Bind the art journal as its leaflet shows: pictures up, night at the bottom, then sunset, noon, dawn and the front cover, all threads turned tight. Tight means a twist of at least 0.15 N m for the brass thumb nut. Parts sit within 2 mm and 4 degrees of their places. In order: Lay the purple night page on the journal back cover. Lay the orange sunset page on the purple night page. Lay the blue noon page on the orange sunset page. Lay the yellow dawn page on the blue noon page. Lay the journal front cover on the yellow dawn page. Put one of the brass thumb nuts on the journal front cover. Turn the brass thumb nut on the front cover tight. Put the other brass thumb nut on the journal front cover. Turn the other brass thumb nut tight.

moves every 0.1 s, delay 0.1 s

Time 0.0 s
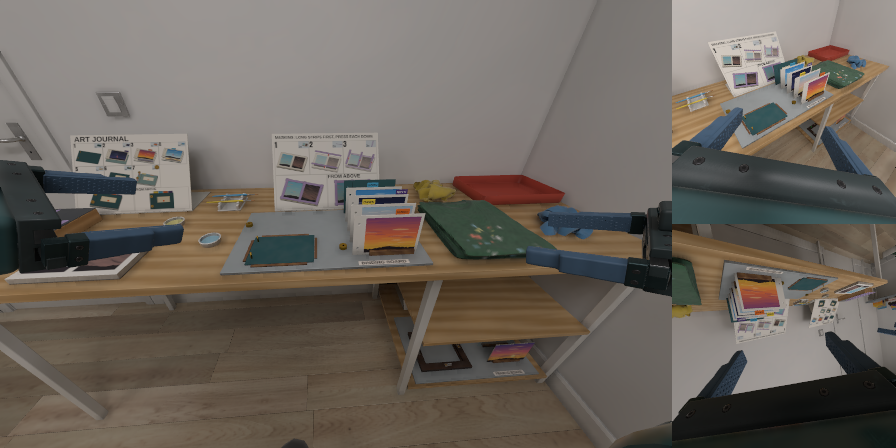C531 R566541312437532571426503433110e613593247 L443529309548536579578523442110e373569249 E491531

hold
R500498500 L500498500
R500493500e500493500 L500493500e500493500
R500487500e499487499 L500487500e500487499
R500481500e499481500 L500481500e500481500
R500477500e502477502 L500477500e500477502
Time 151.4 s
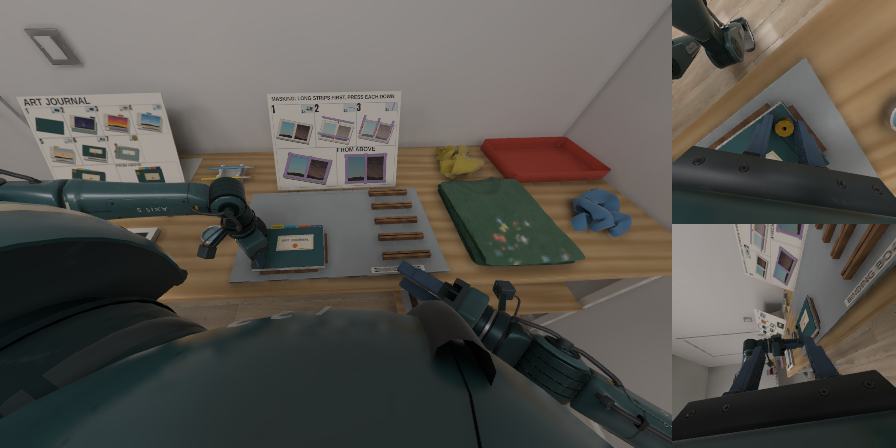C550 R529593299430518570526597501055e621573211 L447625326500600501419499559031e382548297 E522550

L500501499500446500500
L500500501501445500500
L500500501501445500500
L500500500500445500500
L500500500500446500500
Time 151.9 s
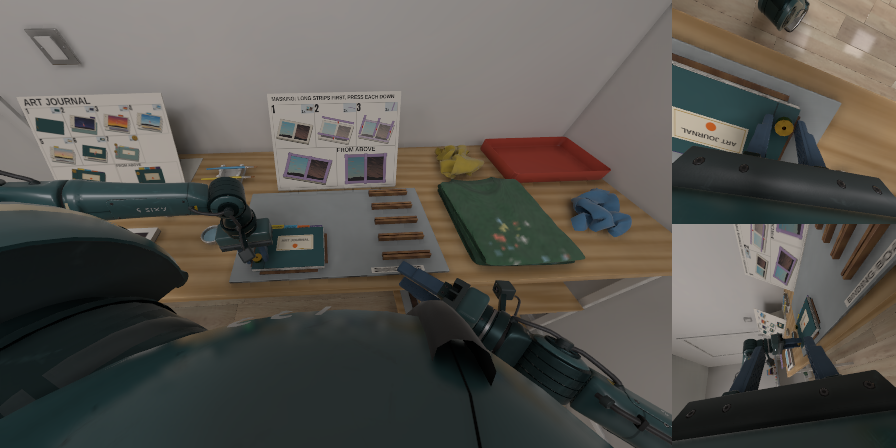C550 R529593299430518570526597501055e621573211 L447625326500600500413500451031e382549296 E522550

L500500500500446500500
L500500500500445500500
L500500500500445500500
L500500499500445501500
L500500500500445501500
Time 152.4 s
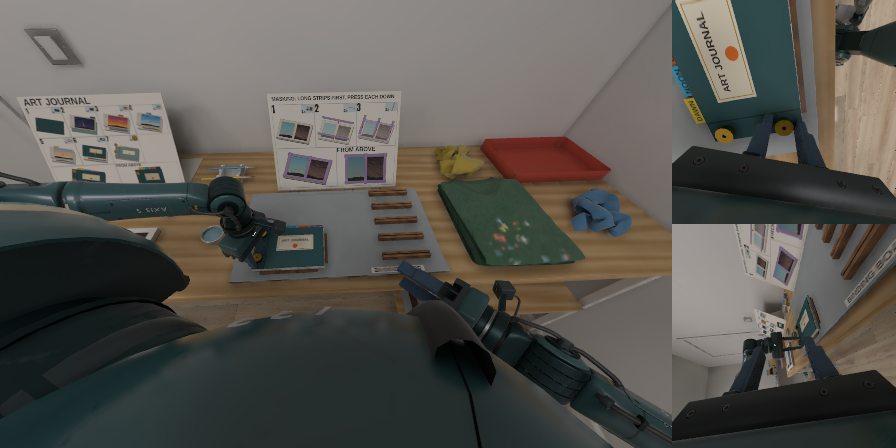C550 R529593299430518570526597501055e621573211 L447625326500600500488500401031e382550296 E522550

L500500500501445500500
L500500500501445500500
L500500500500445500500
L500500500500445500500e501499501
L500500500500446501500
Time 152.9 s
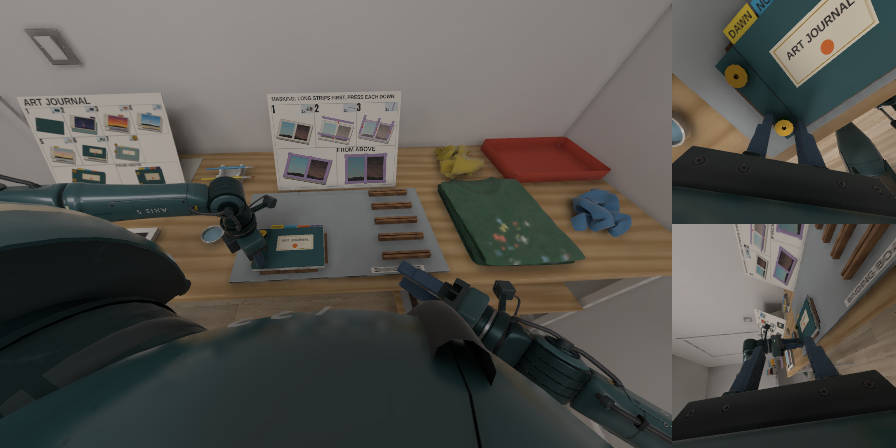C550 R529593299430518570526597501055e621573211 L447625326500600500580500440031e381550295 E522550

L500500500500446501500
L500500500500445500500
L500500500501445500500
L500500500501445501500
L500500500500445500500
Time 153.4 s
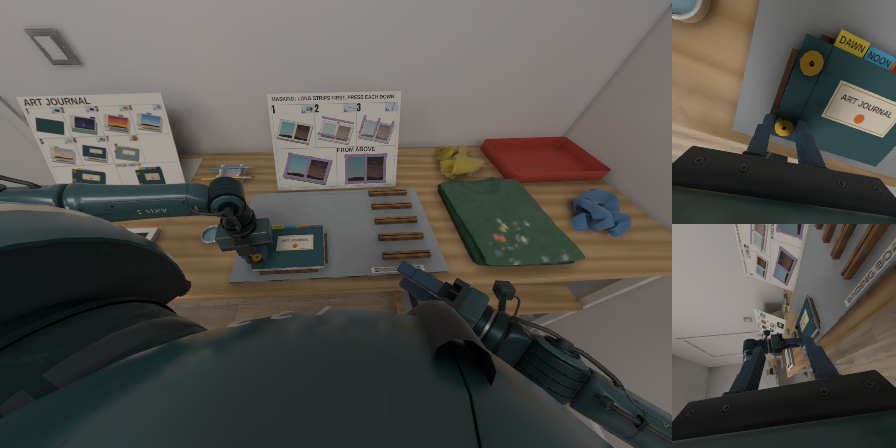C550 R529594299430518570526597501055e621573211 L447625326500600501587500548031e382551295 E522550

L500500500500445500500
L500500500500445500500
L501500500500445500500
L500500500500447501469e499498501
L500500500500457501500
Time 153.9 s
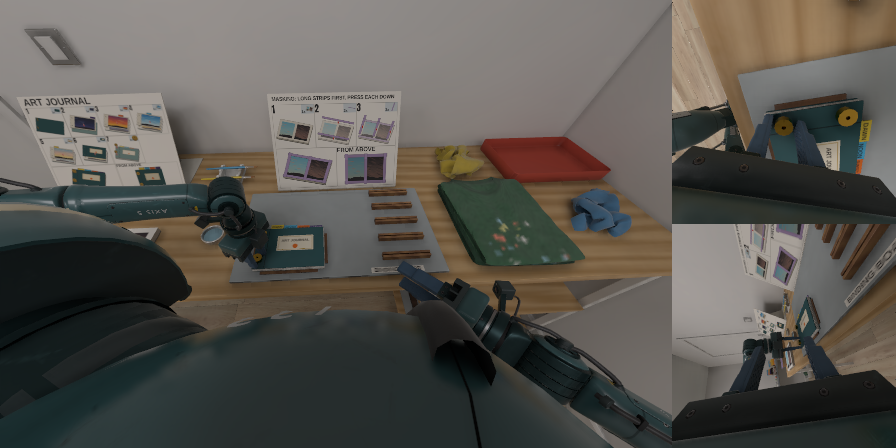C550 R529593299430518570526597501055e621573211 L447625326500600500513500599027e382551295 E522550

L500500500500469500500
L500500500500484500500
L500500500500495500500
hold
hold
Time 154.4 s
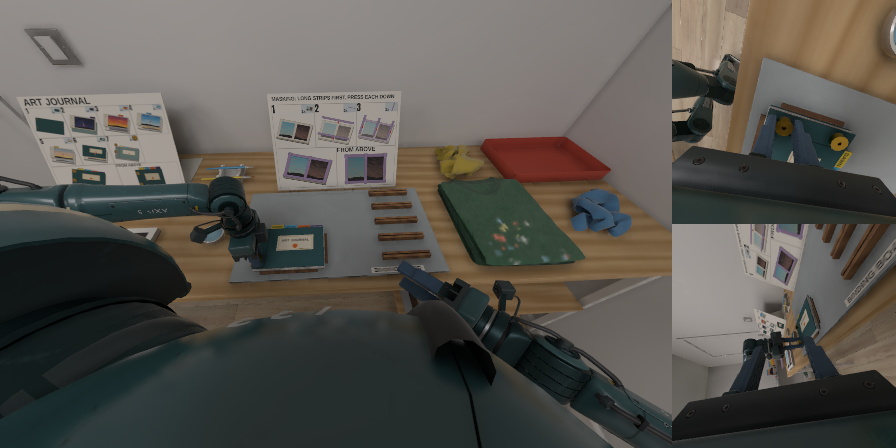C550 R529593299430518570526597501055e621573211 L447625326500600500484500599023e381551295 E522550

L500500500500512500500
L500500500500525500500
L500500500500539500500
L500500500500549500500
L500500500500554499500
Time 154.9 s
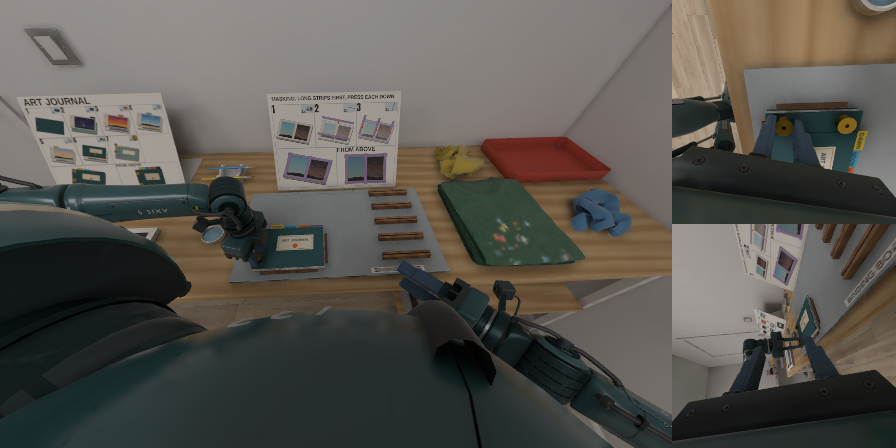C550 R529593299430518570526597501055e621573211 L447625326499600501538500592023e382551295 E522550

L500500500499555499500
L500500500499555500500
L500500500500555500500
L500500500500555500500
L500500500500555500500
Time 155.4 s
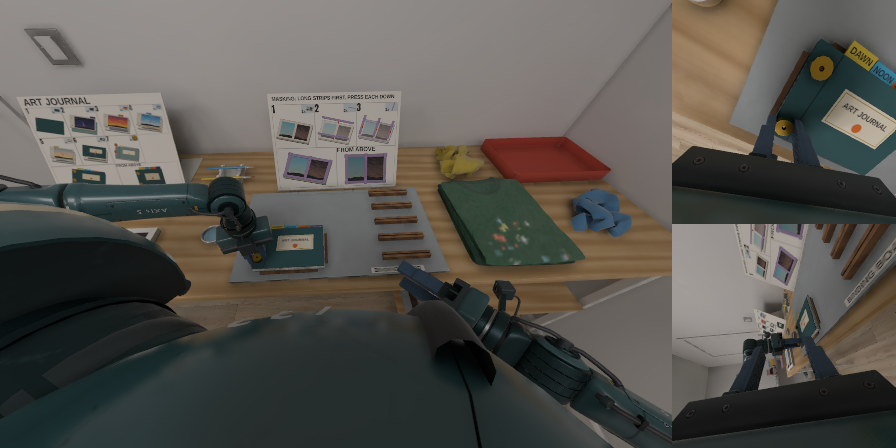C550 R529593299430518570526597501055e621573211 L447625326500600501599500513023e381550295 E522550

L500500500499555500500
L500500500499555500500
L500500500500555500500
L500500500500555499500
L500500500499555499500
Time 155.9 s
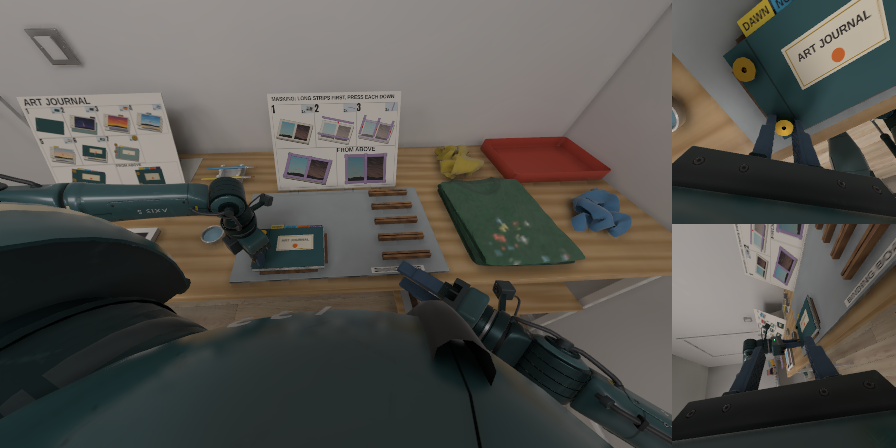C550 R529593299430518570526597501055e621573211 L447625326500600501561501421023e381550296 E522550

L500500500499555500500
L500500500499554500500
L500500500499554500500
L500500500499555500500
L500501500499555500500
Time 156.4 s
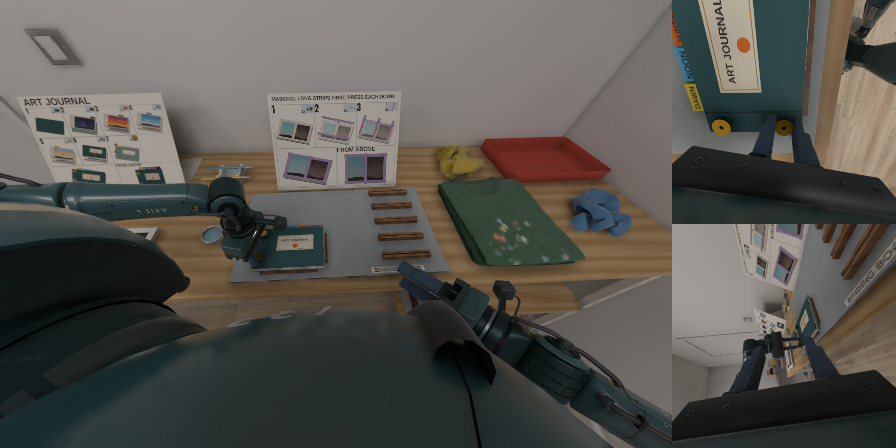C550 R529593299430518570526597501055e621573211 L447625326500600501453501412023e382549296 E522550

L500501500499555500500
L500500500499555500500
L500500500499555500500
L500500500499555500500
L500500500499555500500e501496503
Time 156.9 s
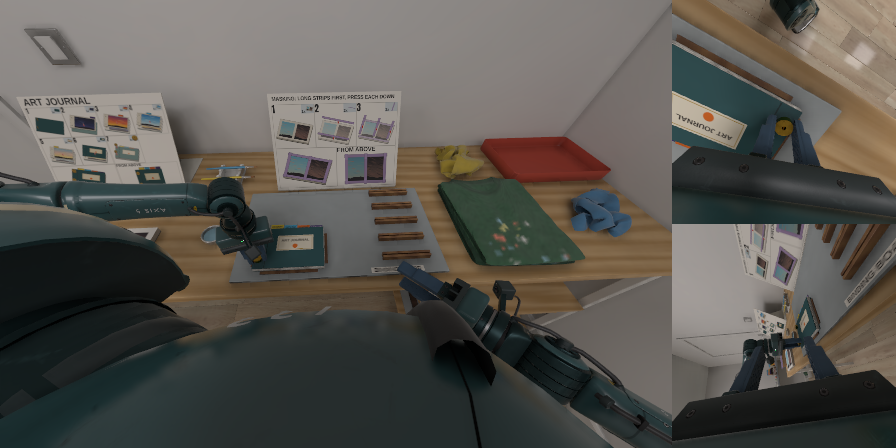C550 R529593299430518570526597501055e621573211 L447625326500600501400500497023e381549296 E522550

L500500500499555500500
L500500500500555500500
L500500500500553500500
L500500500500543500500
L500500500500529500510
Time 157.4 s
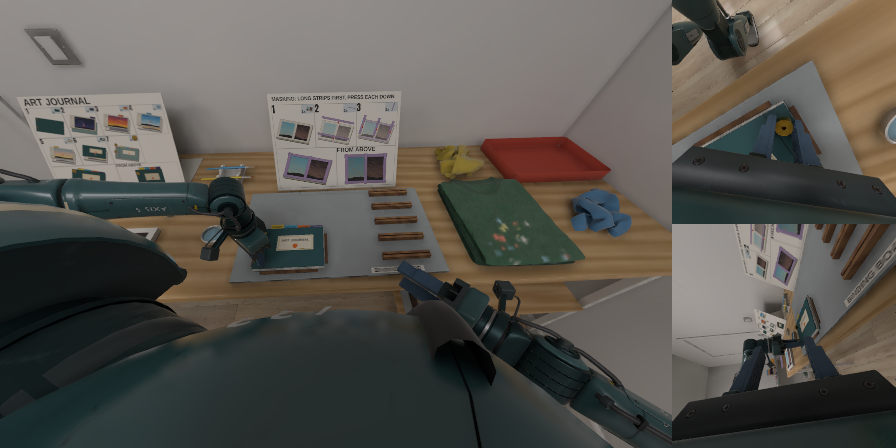C550 R529594299430518570526597501055e621573211 L447625326500600501433500574023e382548296 E522550

L500500500500505500508
L500500500500482500500
L500500499500463500500
L500500500500450501500
L500500500500446501500
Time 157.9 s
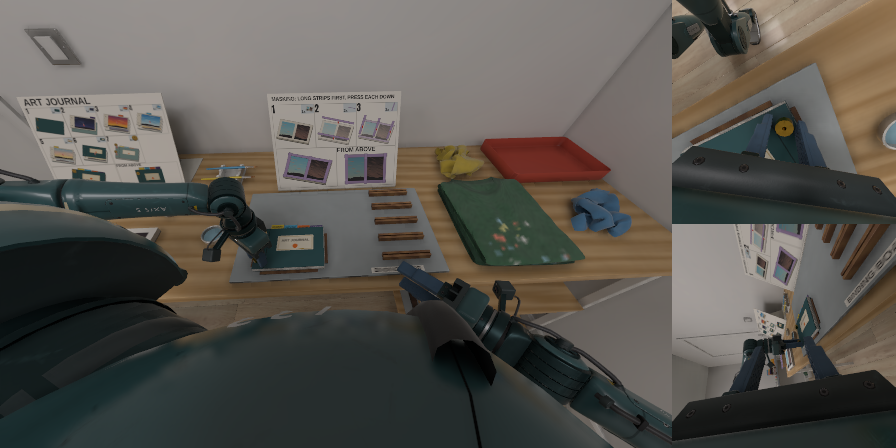C550 R529594299430518570526597501055e621573211 L447625326499600500405499532031e382548296 E522550

L500500500500445500500
L500500500501445500500
L500500500501445500500
L501500500500445500500
L500500500500445500500
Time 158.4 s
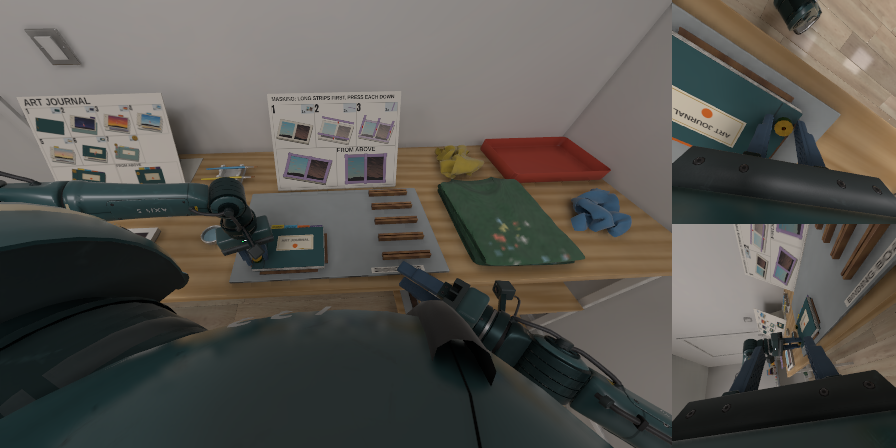C550 R529594299430518570526597501055e621573211 L447625326500600500418500442031e382549296 E522550

L500500500500446500500
L500500500500446500500
L500500500501445500500
L500500500501445501500
L500500500500445500500
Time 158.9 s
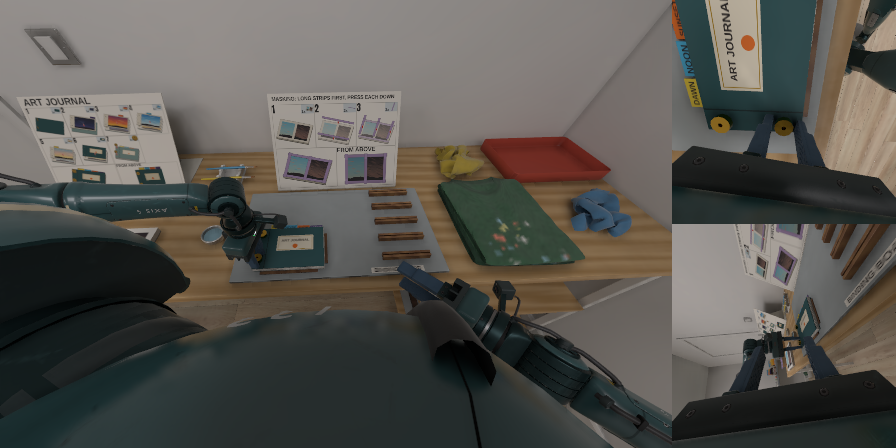C550 R529594299430518570526597501055e621573211 L447625326500600501509501400031e382550296 E522550

L500500500500445500500e500498501
L500500500500445500500
L500500500501445500500
L500500500500445501500
L500500500500445500500
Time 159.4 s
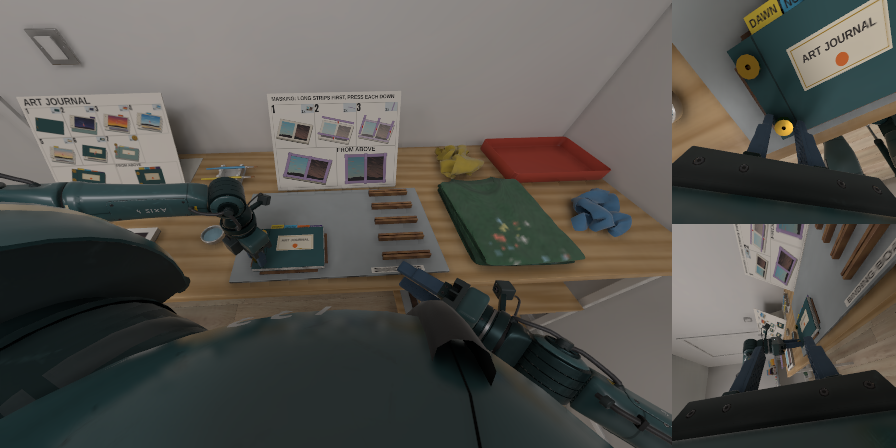C550 R529593299430518570526597501055e621573211 L447625326500600500591500458031e382550296 E522550

L500500500500445500500
L500500500500446501500
L500500500500446501500
L500500500501445500500
L500500500501445500500
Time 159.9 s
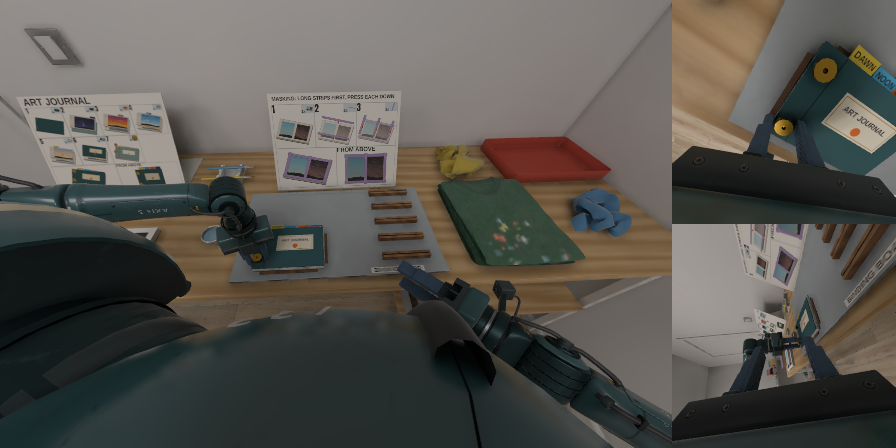C550 R529593299430518570526597501055e621573211 L447625326500600501576500566031e381551295 E522550

L500500500500445500500
L500500500500445500500
L500500500500447500469e501499501
L500500500500457500500
L500500500500469500500
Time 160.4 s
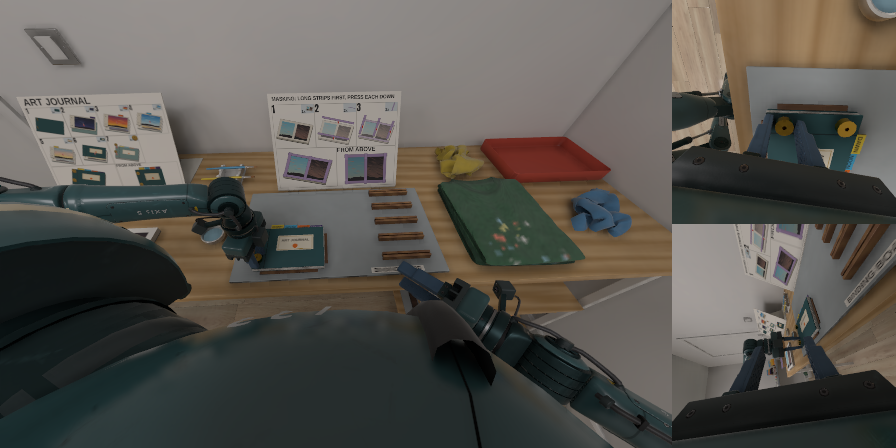C550 R529593299430518570526597501055e621573211 L447625326500600501493499600023e381551295 E522550

L500500499500483500500
hold
hold
L500500500
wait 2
L500500500500512500500
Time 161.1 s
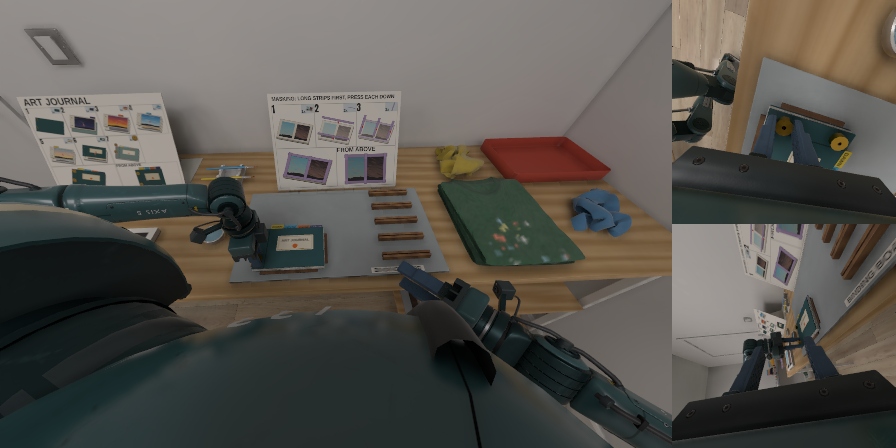C550 R529593299430518570526597501055e621573211 L447625326500600501484500599022e381551295 E522550

L500500500500525500500
L500500500500539500500
L500500500500549500500
L500500500500554500500
L500500500499555500500
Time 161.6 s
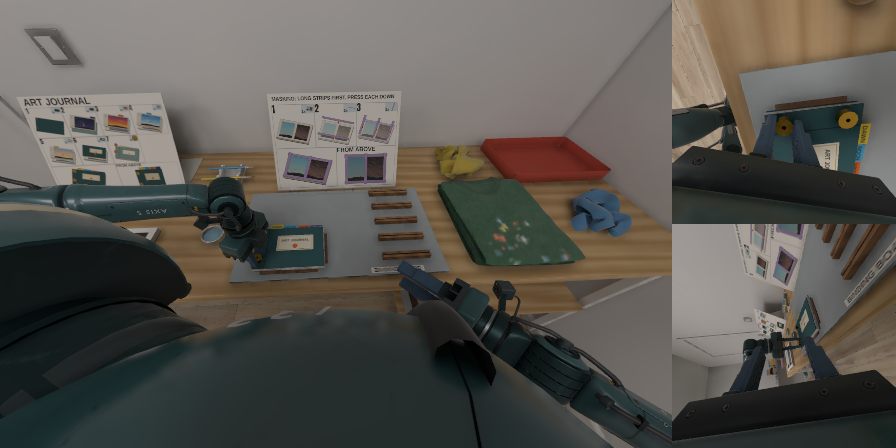C550 R529593299430518570526597501055e621573211 L447625326500600501557499582022e381551295 E522550

L500500500499555500500
L500500500500555500500
L500500500500555500500
L500500500500555500500
L500500500500555500500
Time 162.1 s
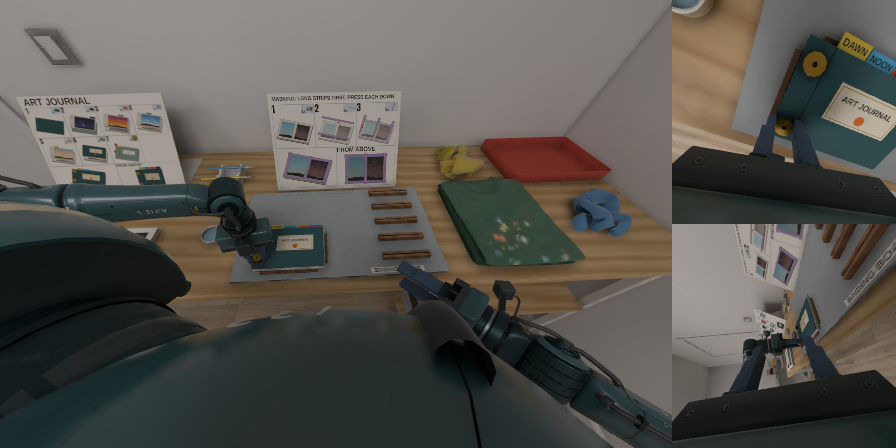C550 R529593299430518570526597501055e621573211 L447625326500600501600500492022e381550295 E522550

L500500500499554500500
L500501500499554500500
L500501500500555500500
L500501500500555499500
L501501500499555499500
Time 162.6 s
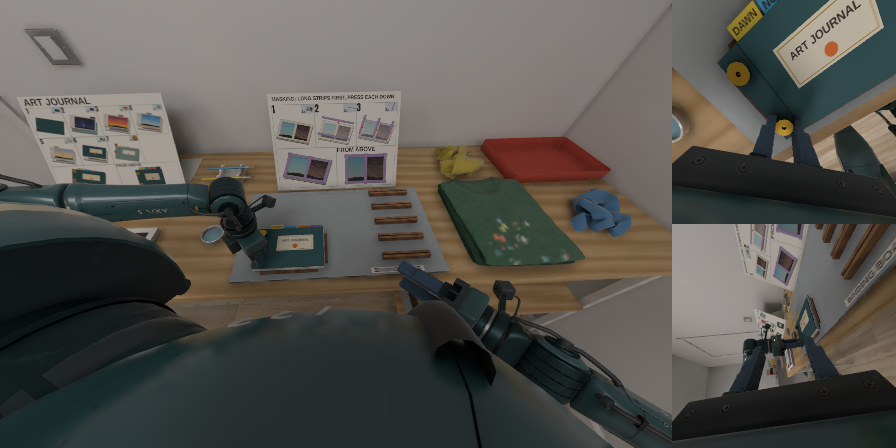C550 R529593299430518570526597501055e621573211 L447625326500600501553501415022e381550295 E522550

L501501500499555500500
L500501500499555500500
L500501500499555499500e501496502
L500501500499555499500
L500501500499555500500
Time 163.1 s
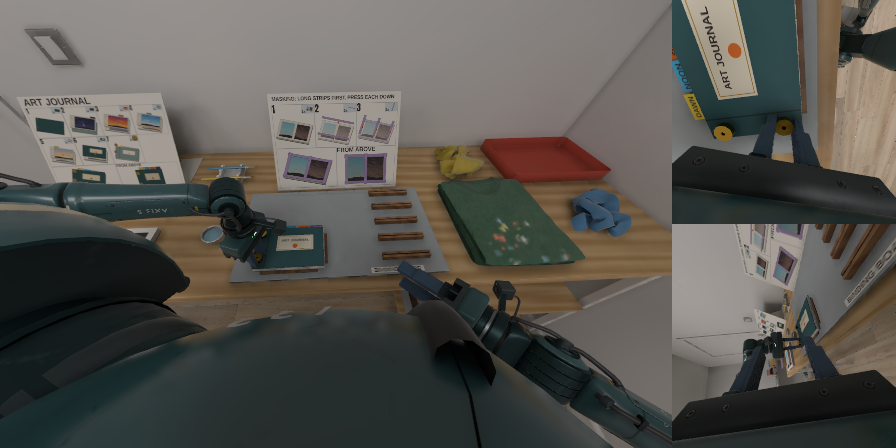C550 R529594299430518570526597501055e621573211 L447625326500600501453501412022e382549296 E522550

L500501500499555500500
L500501500499555500500
L500501500499555500500
L500501500499555500500
L500501500499555500500
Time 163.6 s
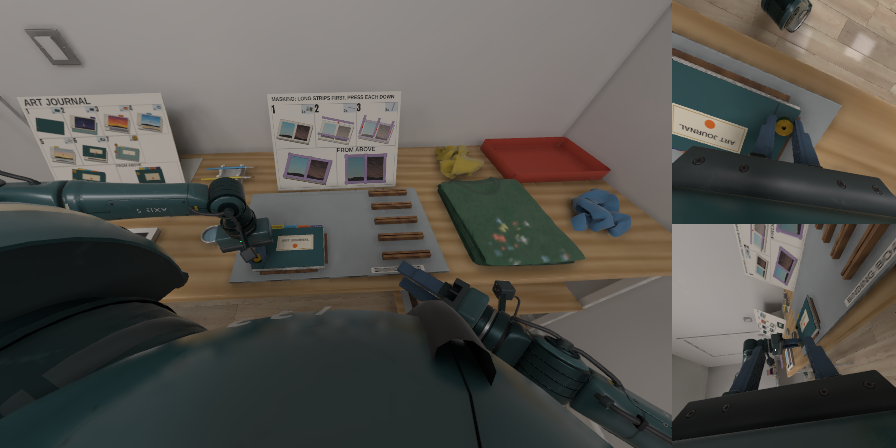C550 R529594299430518570526597501055e621573211 L447625326500600501400500497022e382549296 E522550

L500501500500555500500
L500501500500553500500
L500501500500543500500
L500500500500529500510
L500500500500505500509
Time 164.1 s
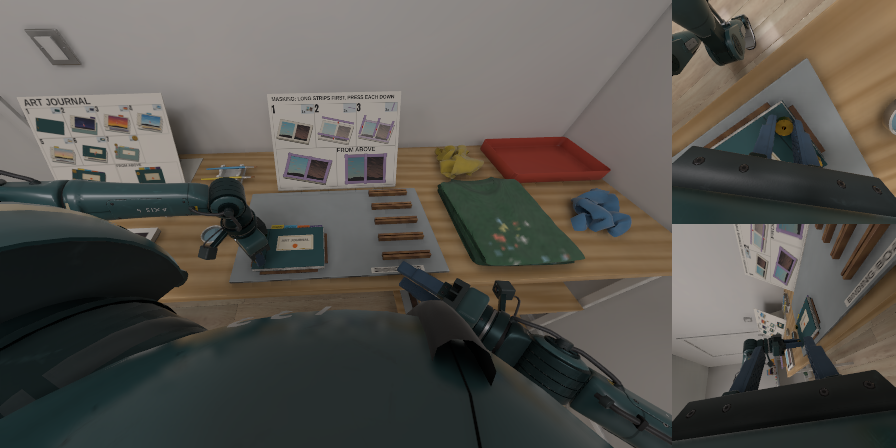C550 R529594299430518570526597501055e621573211 L447625326500600501437499578022e382549296 E522550

L500500500500481500500
L500500500500462500500
L500500500500451500500
L500500500500446500500
L500500500500445500500
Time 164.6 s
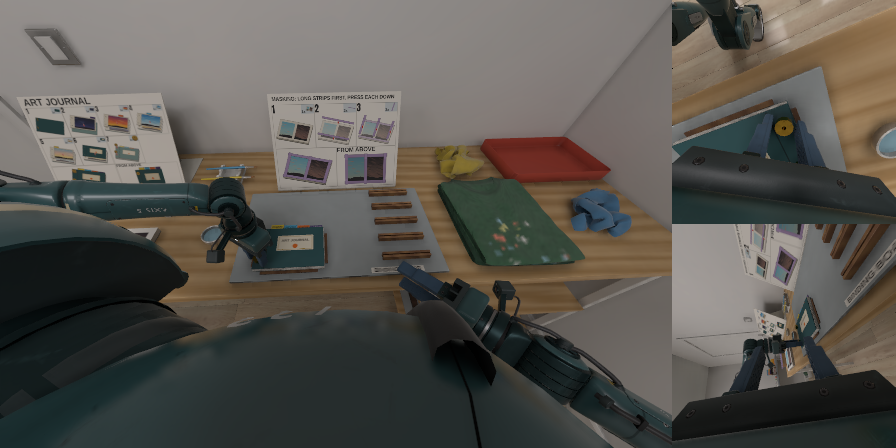C550 R529594299430518570526597501055e621573211 L447625326500600500402500522031e382549296 E522550

L500500500500445500500
L500500500500445500500
L500500500500445501500e501499502
L501500500501445501500
L501500500501446500500
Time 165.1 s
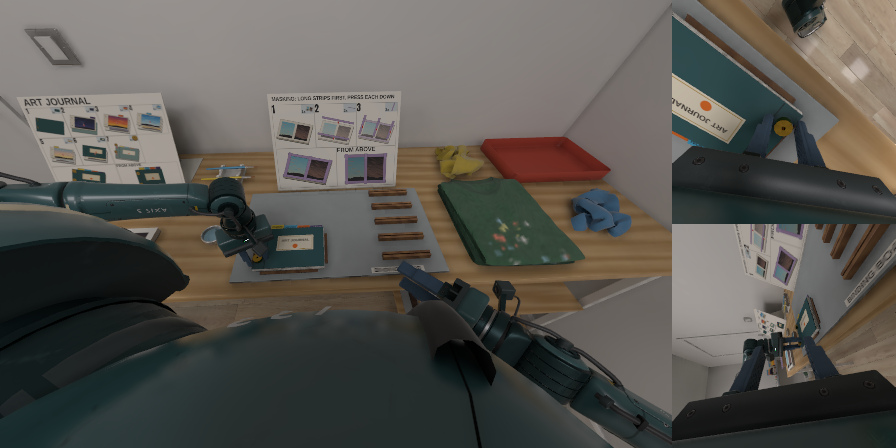C550 R529594299430518570526597501055e621573211 L447625326499600500432500426031e382549296 E522550

L500500500500446500500
L499500500500445500500
L500500500500445500500
L500500500500445500500
L500500500501445501500
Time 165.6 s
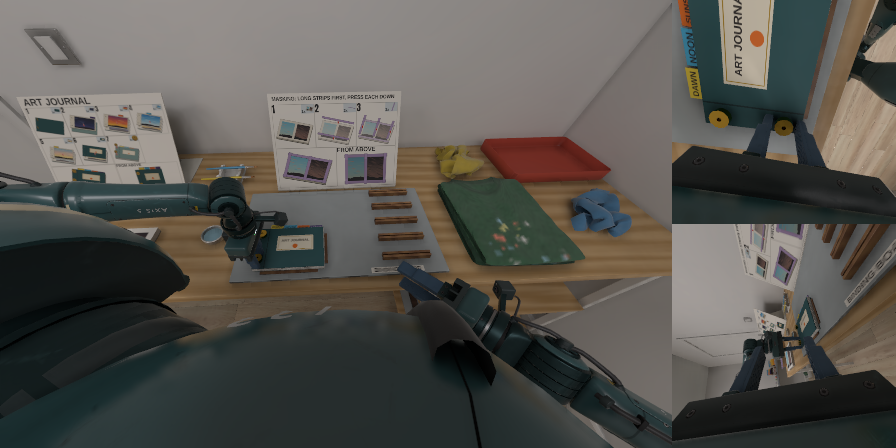C550 R529593299430518570526597501055e621573211 L447625326500600500529500404031e382550296 E522550

L500500500501445501500
L500500500500445500500
L500500500500445500500
L500500500500445500500
L500500500501446500500
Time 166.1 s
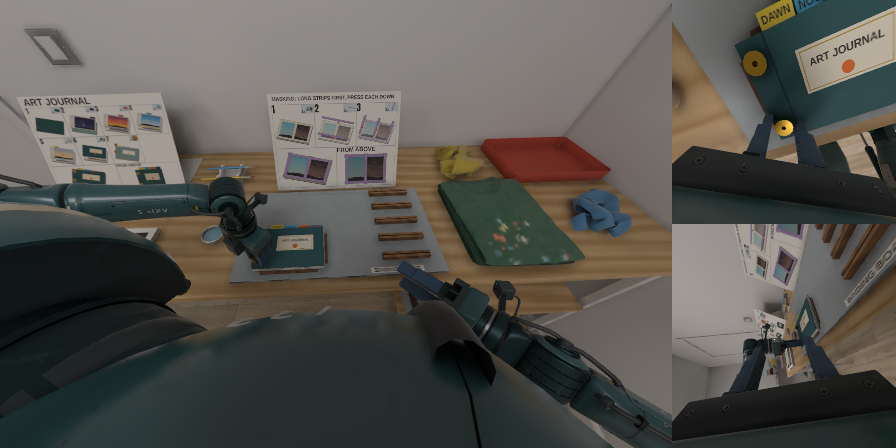C550 R529593299430518570526597501055e621573211 L447625326500600500595500468031e382551295 E522550

L500500500500446501500e500497502
L500500500500445500500
L500500500501445500500
L500501499500445501500
L500500500500445500500
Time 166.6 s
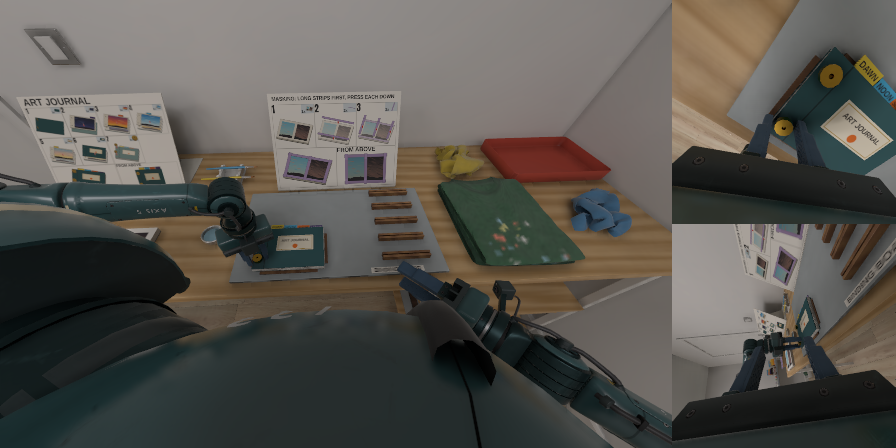C550 R529593299430518570526597501055e621573211 L447625326500600501576500565031e382550296 E522550

L500500500500445500500
L500500500500447500469
L500500500500457500500
L500500500500469500500
L500500500500483500500
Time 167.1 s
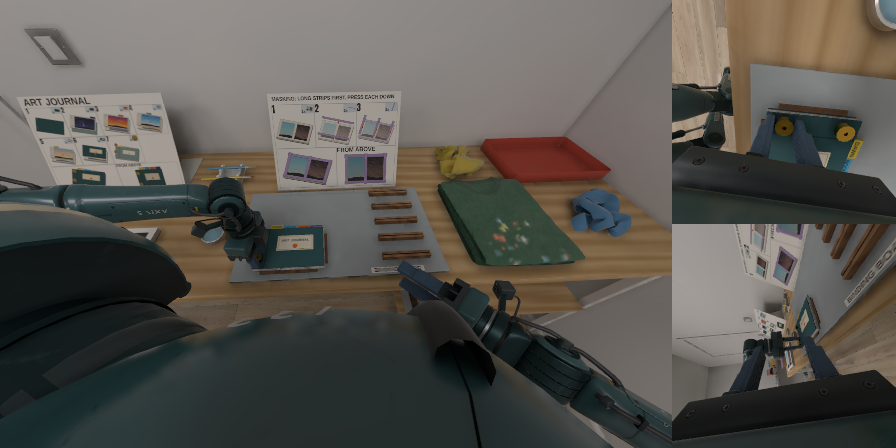C550 R529593299430518570526597501055e621573211 L447625326500600500493500600023e381551295 E522550

hold
hold
hold
hold
L500500500500512500500
L500500500500525500500
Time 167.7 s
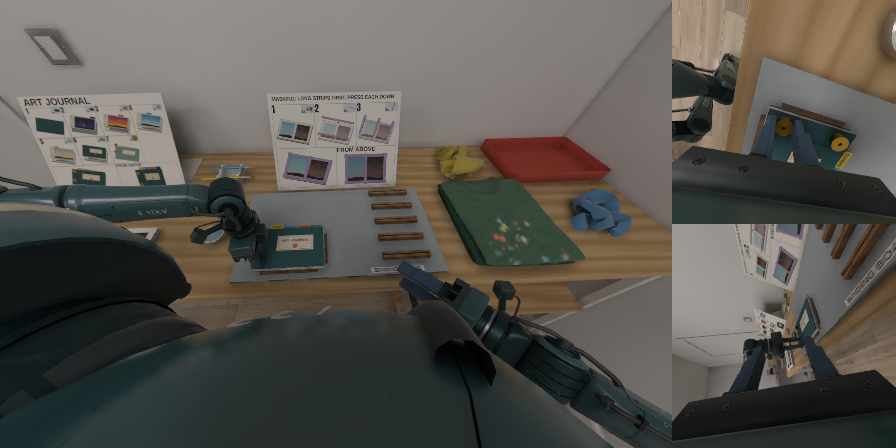C550 R529593299430518570526597501055e621573211 L447625326500600500491500600022e381551295 E522550

L500500500500538500500
L500500500500548500500
L500500500500553500500
L500500500500554500500
L500500500499554500500
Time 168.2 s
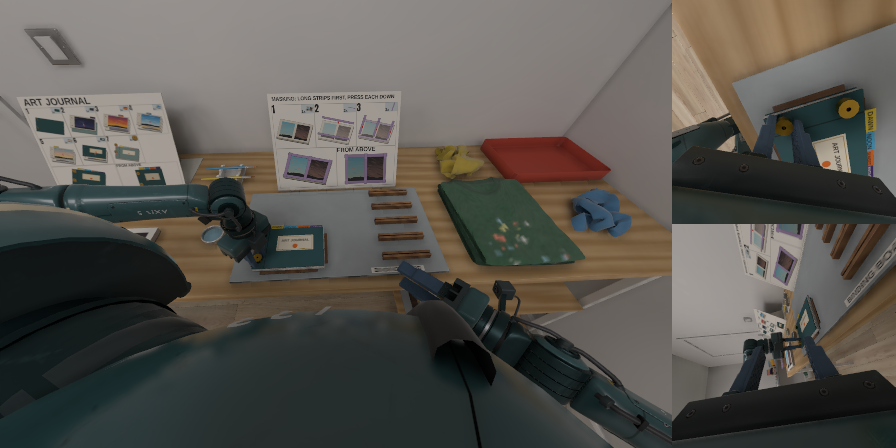C550 R529593299430518570526597501055e621573211 L447625326500600501571500570022e381550295 E522550

L500500500499554500500
L500500500500554500500
L500500500500554500500
L500500500500553500500
L500500500500553500500
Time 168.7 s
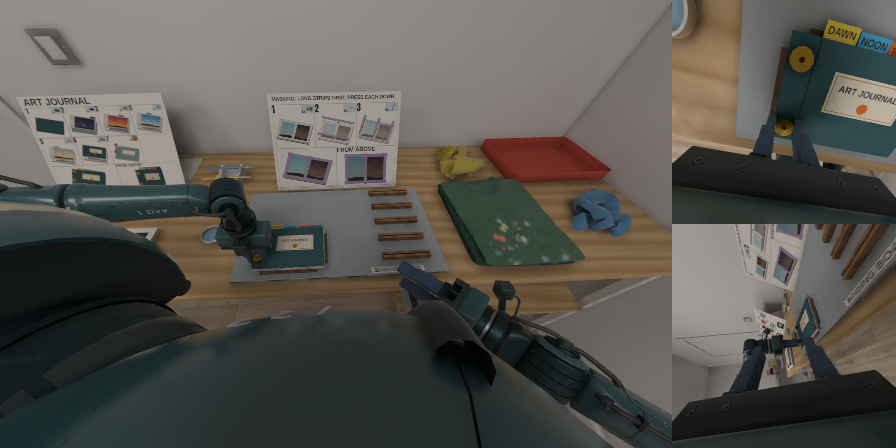C550 R529593299430518570526597501055e621573211 L447625326500600501599500485022e382550295 E522550

L500500500499554500500
L501500500499554500500
L501500500499554499500
L501500500499554499500
L500500500499553499500
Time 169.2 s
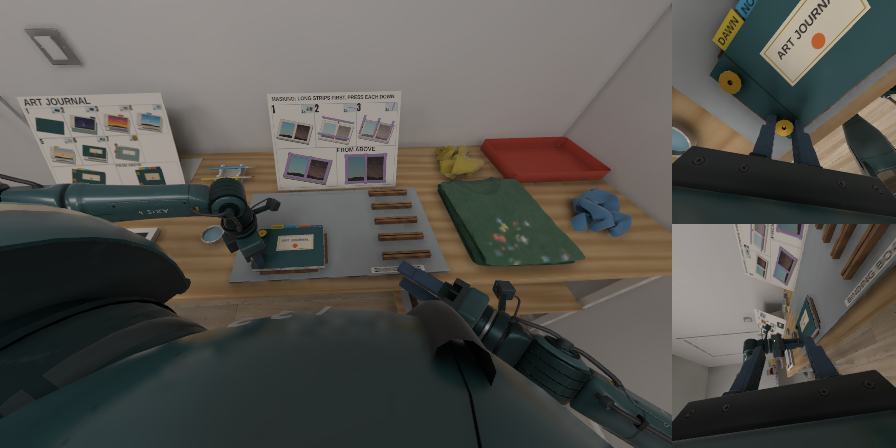C550 R529593299430518570526597501055e621573211 L447625326500600501539501408022e382550296 E522550

L500500500499553499500
L500500500499554500500
L500500500499554500500
L500500500499554500500
L500500500499553500500
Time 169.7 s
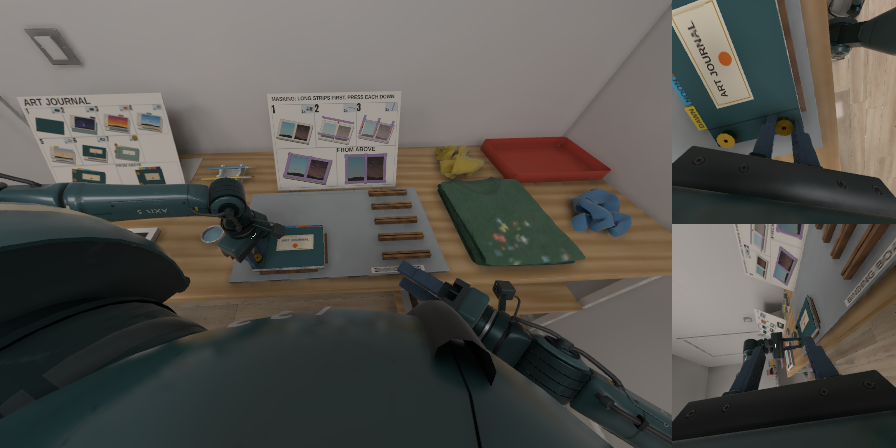C550 R529593299430518570526597501055e621573211 L447625326500600501442500419022e382550296 E522550

L500500500499546500500
L500500500500540500500e501497502
L500500500500537500500
L500500500500537500500
L500500500500537500500
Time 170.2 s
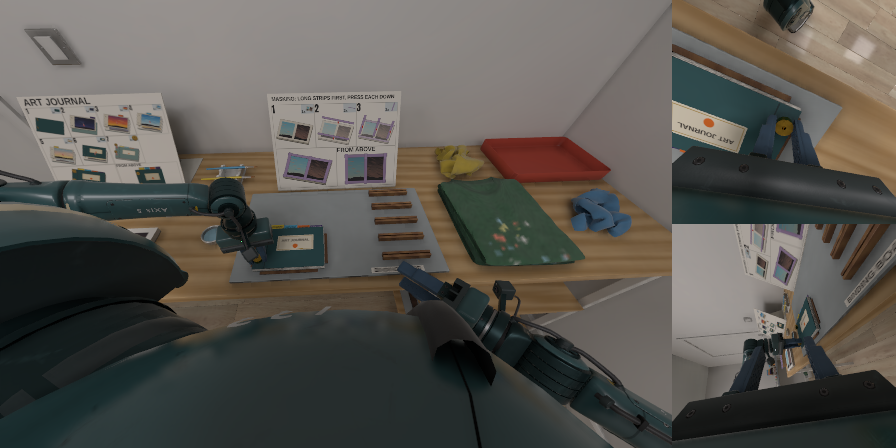C550 R529594299430518570526597501055e621573211 L447625326500600501400500494022e382549296 E522550

L500500500500535500500
L500500500500527500500
L500500500500487500500
hold
hold
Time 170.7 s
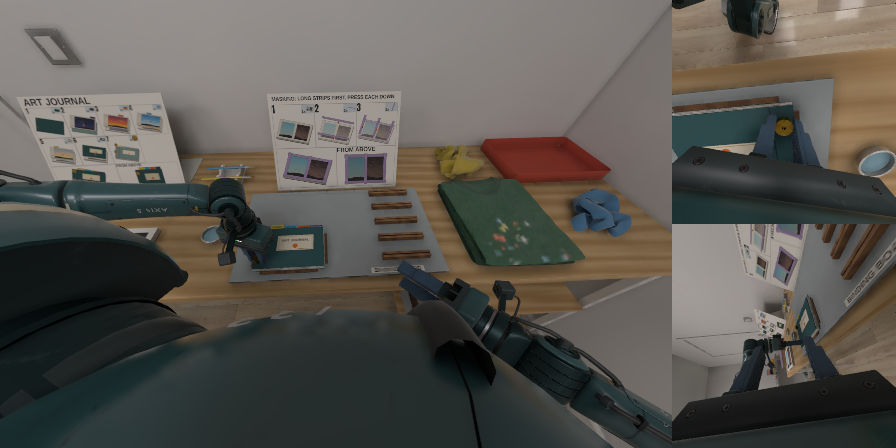C550 R529594299430518570526597501055e621573211 L447625326500600501401500511022e382549296 E522550

hold
hold
L500500500500512500500
L500500500500524500500
L500500500500529500500
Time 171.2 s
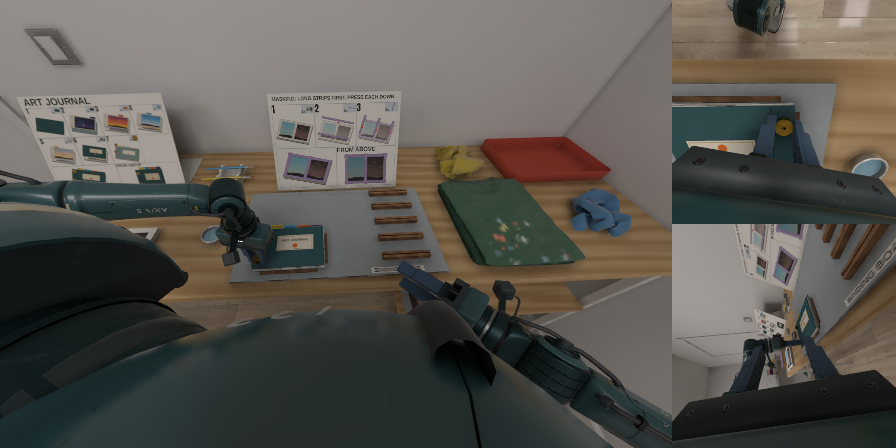C550 R529594299430518570526597501055e621573211 L447625326500600501403500526022e382549296 E522550

L500500500500527500500
L500500500500517500500
L500500500500507500500
hold
hold
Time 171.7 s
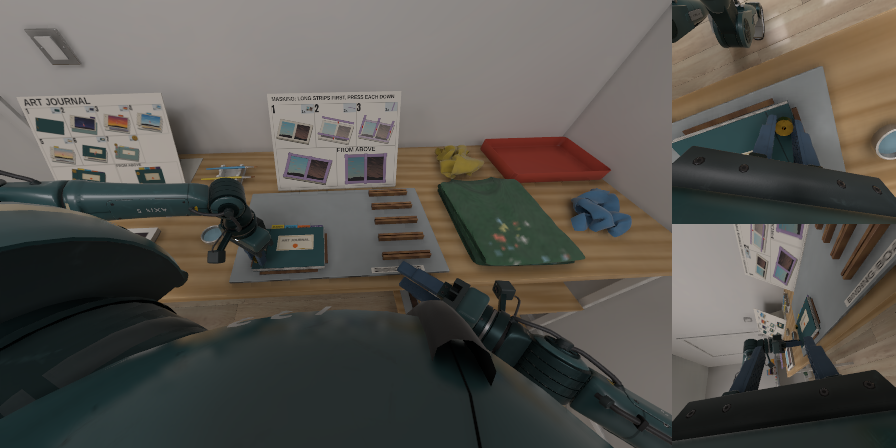C550 R529594299430518570526597501055e621573211 L447625326500600501413500549022e382549296 E522550

L500500499500501500510
L500500499500501500509
hold
hold
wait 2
L500492501500488500507
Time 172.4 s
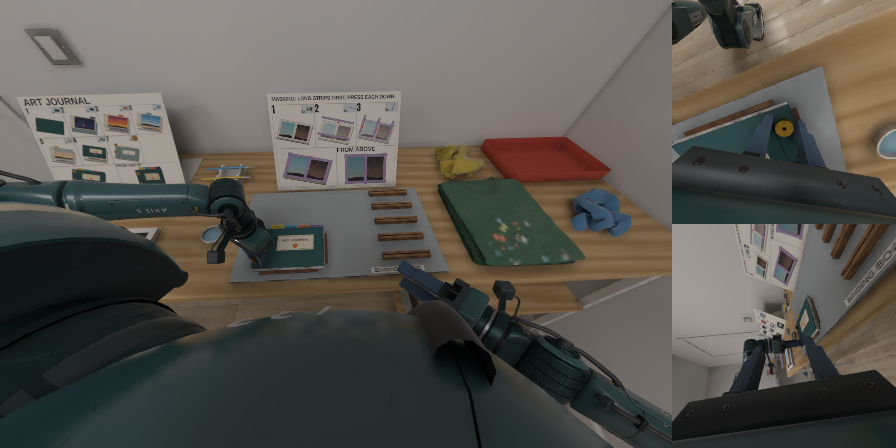C550 R529594299430518570526597501055e621573211 L447626326500600501414500550031e382549296 E522550

L500483501500473500500
L501478502500462500500
L501477503500455499500
L503481506502452497500
L504486509503451496500
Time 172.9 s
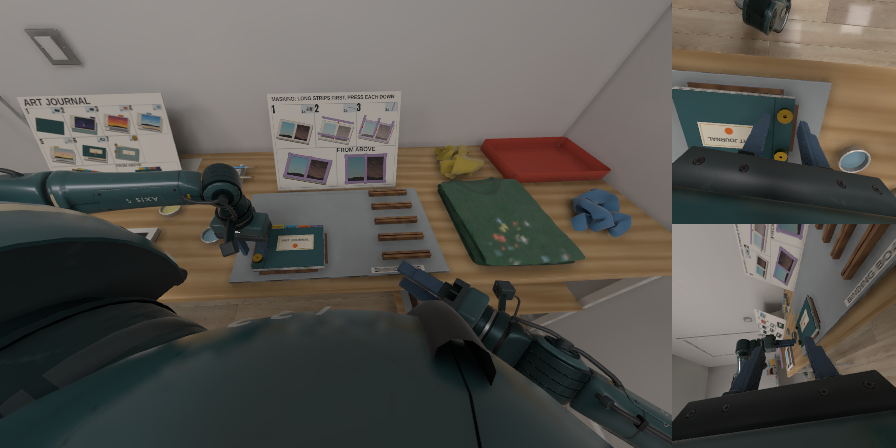C550 R529594299430518570526597501055e621573211 L447615328502600503402502481038e380545295 E522550

L504489511503451495500
L504490512503451495500
L505491512503451494500
L505491512502451494500
L504491512502451493500
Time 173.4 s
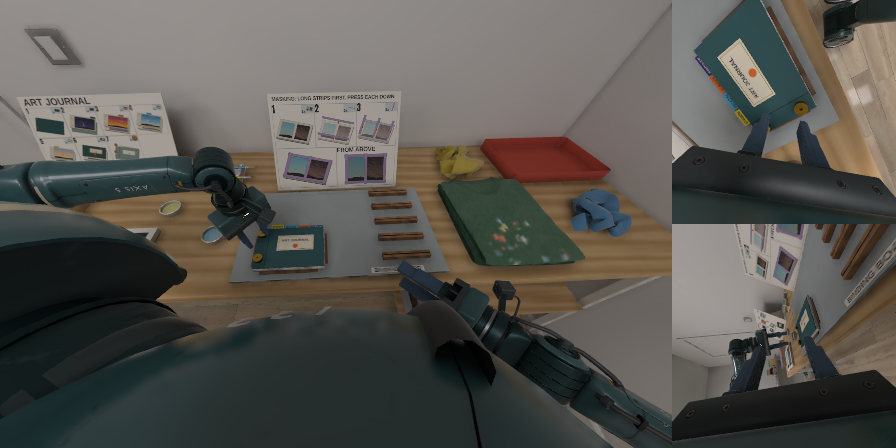C550 R529594299430518570526597501055e621573211 L450610333506599511450512414038e380544295 E522550

L504491513502451492500
L504491512501451491500
L505490512501451490500
L504490512501451490500
L504490512501452489500
